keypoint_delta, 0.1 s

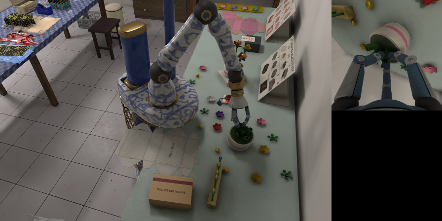R 324 963 856, 11 88 -47, 73 25 64, 11, tips 0 -14 146, 10 6 146, -13 7 147. Base. Camera 1085, -3 70 71, 100 5 0

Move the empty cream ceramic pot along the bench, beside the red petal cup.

R496506509497499496504501502t499524485i479488486m527477475 B500500500
